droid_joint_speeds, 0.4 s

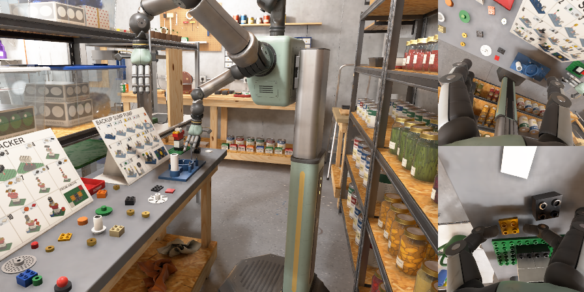R joints 81 30 -111 84 -59 -7 44, 560 -174 7, 6 4 -100, -16 99 3, 38, tips 0 -29 129, 23 103 129, 0 27 131, -23 102 130. L joints 155 52 -143 108 -84 34 -108, 465 387 397, 0 -1 -100, 54 -84 0, 126, tips 0 76 145, 23 -74 147, 0 -74 147, -23 -74 147. Torso joints 814. Base. Camera -353 1418 502, 42 -87 -25, -90 -43 1

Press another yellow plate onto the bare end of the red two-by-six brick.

[-0.01, -0.01, 0.00, -0.02, 0.01, 0.00, -0.01, 0.80, 0.000, 0.010, 0.000, 0.000, 0.000, 0.000, 0.000, -0.016, 0.000, 0.000, 0.000, 0.000, 0.00, 0.00, 0.00, 0.00, 0.00, 0.00, 0.00, 0.00, 0.000, 0.000, 0.000, 0.000, 0.000, 0.000, 0.000, 0.000, 0.000, 0.000, 0.000, 0.000, 0.000, 0.000, 0.000, 0.000]
